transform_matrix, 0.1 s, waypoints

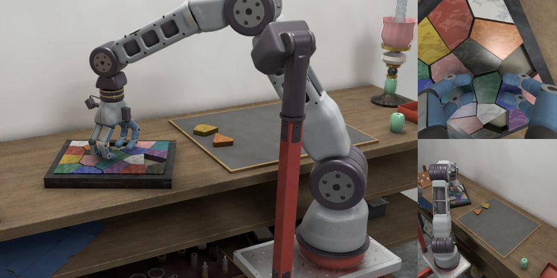R 706 410 32, 1 0 -100, 52 -86 1, 49, tips 19 -33 131, 18 32 131, -18 32 131, -18 -32 131. Camera -587 785 620, 83 -41 -38, -44 -90 1
matrix: 0.857 0.516 0.005 0.706 0.516 -0.857 -0.004 0.410 0.002 0.006 -1.000 0.032; gripper: 0.049; thumb: 0.019 -0.033 0.131; index: 0.018 0.032 0.131; middle: -0.018 0.032 0.131; ring: -0.018 -0.032 0.131

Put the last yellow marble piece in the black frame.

matrix: 0.857 0.516 0.005 0.706 0.516 -0.857 -0.004 0.410 0.002 0.006 -1.000 0.038; thumb: 0.019 -0.032 0.131; middle: -0.018 0.031 0.131
